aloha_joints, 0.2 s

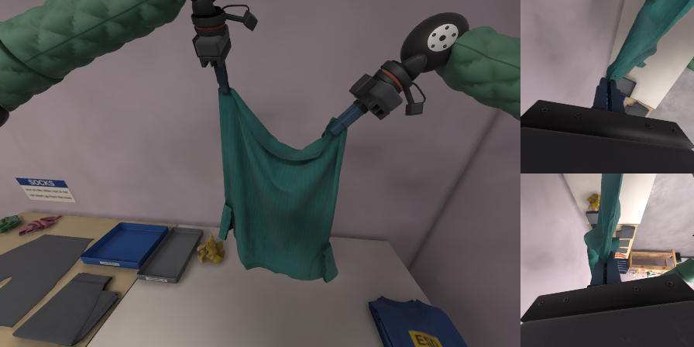R joints 104 57 -68 120 120 -74 153, 605 -133 839, 15 63 -76, -97 -5 -23, 3. L joints 121 44 -77 110 96 -103 -23, 674 158 931, 48 0 -88, -88 1 -48, 4. Torso joints 938. Base. Head 6 26. Camera 156 8 928, 89 9 -44, 10 -99 0
[2.115, 0.771, -1.344, 1.927, 1.682, -1.793, -0.406, 0.04, 1.823, 0.990, -1.184, 2.103, 2.086, -1.294, 2.675, 0.02, 0.938, 0.000, 0.000, 0.000, 0.101, 0.450]

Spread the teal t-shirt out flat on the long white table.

[2.110, 0.780, -1.344, 1.938, 1.682, -1.791, -0.403, 0.00, 1.822, 0.994, -1.183, 2.102, 2.085, -1.294, 2.670, 0.00, 0.938, 0.000, 0.000, 0.000, 0.100, 0.451]
